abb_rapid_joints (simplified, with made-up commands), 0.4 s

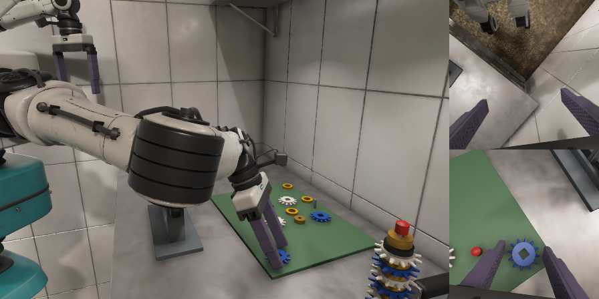R joints 108 106 -124 119 53 -83 -76, 283 -595 880, 4 -42 -91, -100 -8 0, 67. L joints 126 26 -94 87 122 -103 64, 427 107 1200, 0 0 -100, 0 100 0, 128. Torso joints 389. Base. Camera -247 -697 1272, 88 38 -29, 39 -92 -1
T_ROB_R: MoveAbsJ [108.3,106.4,-124.1,118.6,52.6,-83.3,-75.7], v10, fine, tool0;
T_ROB_R: g_MoveTo 66.5;
T_ROB_L: MoveAbsJ [126.0,26.1,-94.2,87.2,122.1,-102.9,63.7], v10, fine, tool0;
T_ROB_L: g_MoveTo 128.0;
Set_torso [389.1];
Set_base [0.0,0.0,0.0];

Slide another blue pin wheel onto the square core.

T_ROB_R: MoveAbsJ [108.0,106.3,-124.4,118.5,52.4,-82.8,-75.4], v10, fine, tool0;
T_ROB_R: g_MoveTo 51.5;
